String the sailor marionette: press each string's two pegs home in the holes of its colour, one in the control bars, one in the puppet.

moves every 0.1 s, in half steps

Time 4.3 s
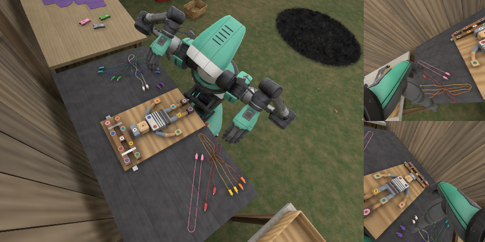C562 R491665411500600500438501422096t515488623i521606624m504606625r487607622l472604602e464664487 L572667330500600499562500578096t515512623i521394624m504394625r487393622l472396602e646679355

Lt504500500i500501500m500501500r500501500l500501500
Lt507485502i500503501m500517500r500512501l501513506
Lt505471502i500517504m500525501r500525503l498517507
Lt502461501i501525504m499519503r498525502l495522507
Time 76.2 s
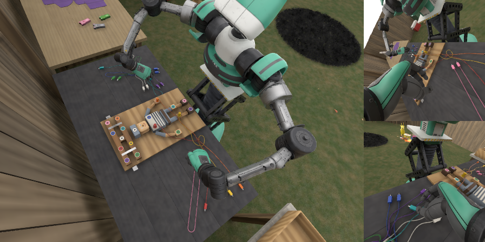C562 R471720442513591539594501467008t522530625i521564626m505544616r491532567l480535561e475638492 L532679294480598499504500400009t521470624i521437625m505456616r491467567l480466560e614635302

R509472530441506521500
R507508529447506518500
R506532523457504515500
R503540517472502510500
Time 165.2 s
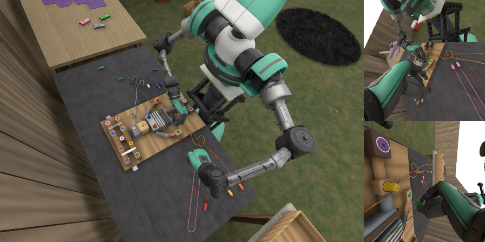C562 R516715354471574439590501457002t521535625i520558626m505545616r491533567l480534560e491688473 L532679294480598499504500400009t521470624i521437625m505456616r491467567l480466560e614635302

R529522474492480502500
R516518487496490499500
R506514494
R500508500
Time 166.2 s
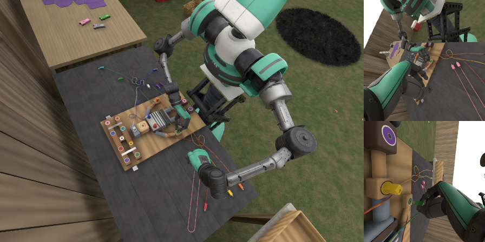C562 R520719350476571434594500466002t521535625i520558626m505545616r491533567l480534560e492689469 L532679294480598499504500400009t521470624i521437625m505456616r491467567l480466560e614635302

R501510506
R499508504
hold
hold
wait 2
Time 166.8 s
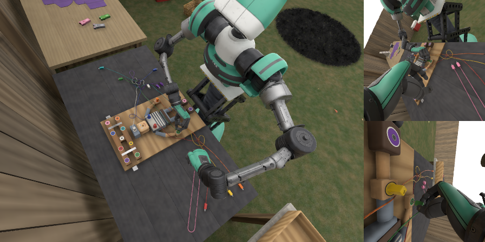C562 R520721351476571434594500466002t521535625i520558626m505545616r491533567l480534560e493689470 L532679294480598499504500400009t521470624i521437625m505456616r491467567l480466560e614635302

R502502501
R502504501
R502506501
R500508500
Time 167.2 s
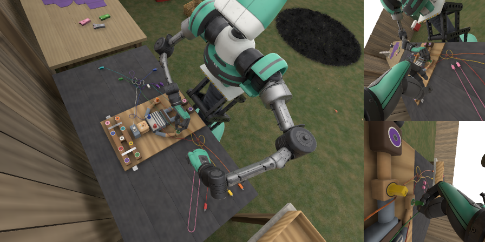C562 R520721351476571434594500466002t521535625i520558626m505545616r491533567l480534560e493689470 L532679294480598499504500400009t521470624i521437625m505456616r491467567l480466560e614635302

R502510504
R503510507
Rt500502500i501498499
Rt500503500
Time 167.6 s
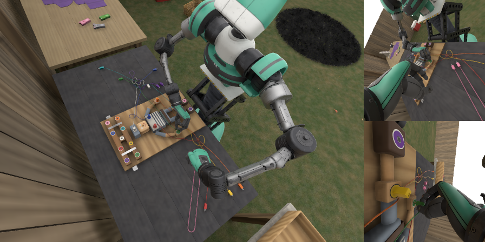C562 R520723352476571433594500466003t521534625i521558626m505544615r491533567l480534560e493690471 L532679294480598499504500400009t521470624i521437625m505456616r491467567l480466560e614635302

R500504500t501505499i501498499
Rt502507498i501496498
Rt502508498i500494498
R502504501t502508497
R502508501
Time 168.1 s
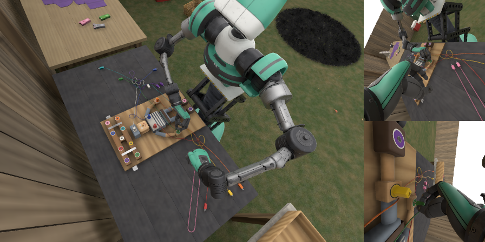C562 R520723352476571433594500466002t522534625i522558625m505544615r491533567l480534560e493690471 L532679294480598499504500400009t521470624i521437625m505456616r491467567l480466560e614635302

hold
R500508500
hold
hold
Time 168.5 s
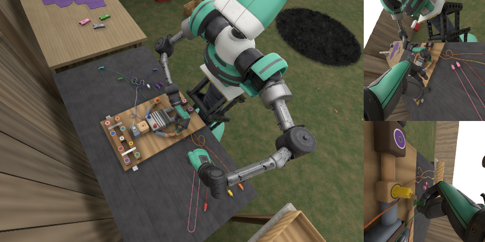C562 R520723352476570433594500466002t522534625i522558625m505544615r491533567l480534560e493690471 L532679294480598499504500400009t521470624i521437625m505456616r491467567l480466560e614635302

hold
Rt503493500i500504500
Rt505492499
Rt506492499
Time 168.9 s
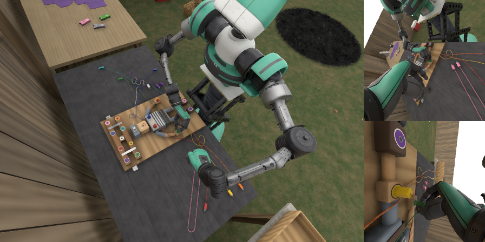C562 R520723352476570433594500466005t523531625i522560625m505543614r491533567l480534560e493690471 L532679294480598499504500400009t521470624i521437625m505456616r491467567l480466560e614635302

Rt501497500i500503500m500503503
Rt498502501i500501500m500504504
Rt497504501m500505504
Rt498503500i500499500m500506504
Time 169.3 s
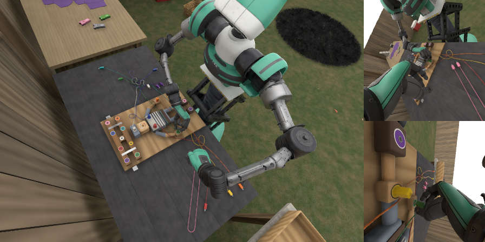C562 R520723352476570433594500466010t525528625i522563625m505543615r491533567l480534560e493690471 L532679294480598499504500400009t521470624i521437625m505456616r491467567l480466560e614635302

Rm500507505
Rt499501500
hold
Rm499503503
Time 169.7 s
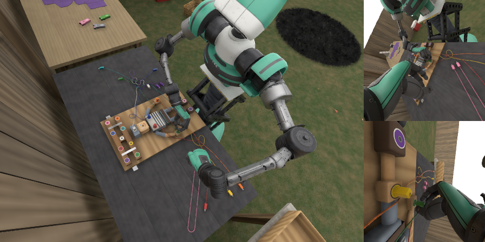C562 R520723352476570433594500466009t524530625i522562625m505546616r491533567l480534560e493690471 L532679294480598499504500400009t521470624i521437625m505456616r491467567l480466560e614635302

Rm499502502
Rm500500502
Rm500499502
R501510503
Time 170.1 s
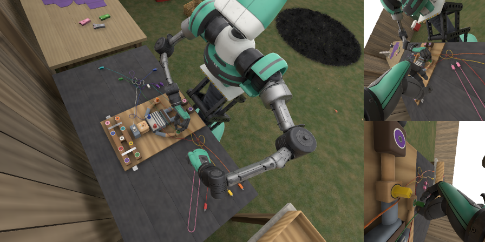C562 R520723352476570433594500466008t523530625i522562625m505544616r491533567l480534560e493690471 L532679294480598499504500400009t521470624i521437625m505456616r491467567l480466560e614635302

R501512503m500501502
R499514502m500504502
R500518500m501507503
R500520500m501510504
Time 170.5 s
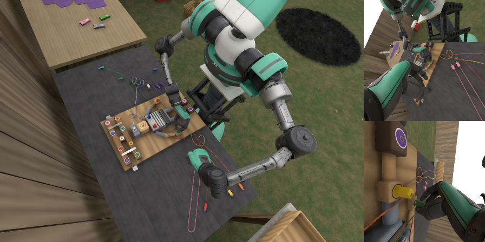C562 R520723352476570433594500466007t523530625i522562625m505541614r491533567l480534560e493690471 L532679294480598499504500400009t521470624i521437625m505456616r491467567l480466560e614635302

R500522500m501512507
R500524500m500516510
R501526498m498516511
Rm497514510
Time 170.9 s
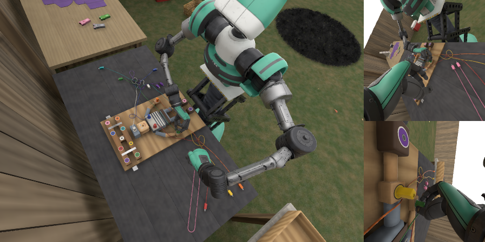C562 R520725351476570433594500466009t523530625i522562625m505546614r491533567l480534560e494690471 L532679294480598499504500400009t521470624i521437625m505456616r491467567l480466560e614635302

R500514500m496509508
R498494506m497506507
R498476511m499503506
R497474508m501501505
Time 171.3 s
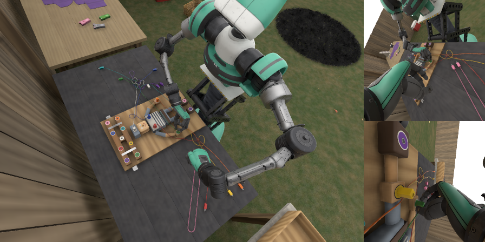C562 R520723353476571434594500466010t523530625i522562625m503549620r491533567l480534560e493690472 L532679294480598499504500400009t521470624i521437625m505456616r491467567l480466560e614635303

Rm502496499
Rm501496496
hold
Ri501499500m500499498
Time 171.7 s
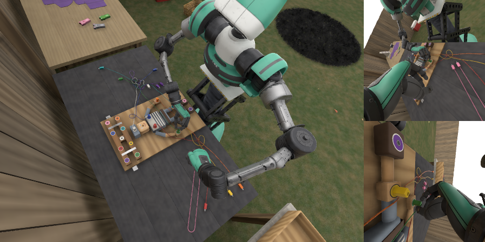C562 R520721353476571434594500466009t523530625i522562625m504545617r491533567l480534560e492689472 L532679294480598499504500400009t521470624i521437625m505456616r491467567l480466560e614635302

Ri501498500
R501496503
R504486512i499498500
R509470523
R512450532i499501500
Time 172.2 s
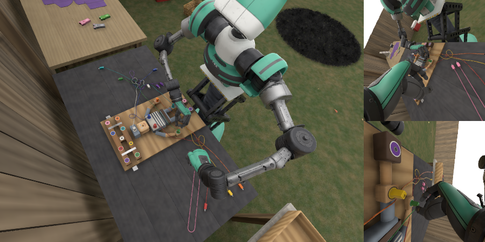C562 R521717356476571434594500466007t523530625i522560626m505545617r491533567l480534560e492688474 L532679294480598499504500400009t521470624i521437625m505456616r491467567l480466560e614635302

R512436532t499500500i499502500
R508434524i499502500
R505442515t498500500i499502500
R503454507
